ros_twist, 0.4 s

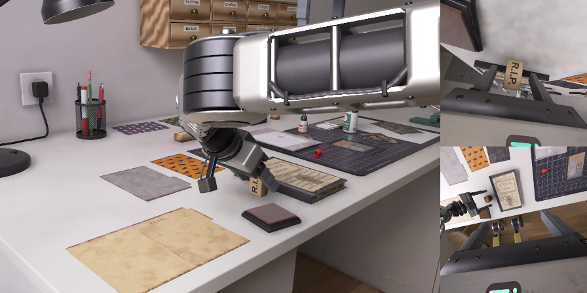R 527 -184 322, 0 0 -100, 0 -100 0, 110. L 539 -36 33, -3 -73 -68, 100 -3 -1, 68. Camera 29 611 343, 66 -69 -29, -71 -70 5

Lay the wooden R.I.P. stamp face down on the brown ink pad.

right_twist: {linear: {x: 0.000, y: 0.000, z: 0.000}, angular: {x: 0.00, y: 0.00, z: 0.00}}
right_gripper: {position: 0.110}
left_twist: {linear: {x: -0.001, y: -0.003, z: -0.004}, angular: {x: 0.00, y: 0.00, z: 0.02}}
left_gripper: {position: 0.028}
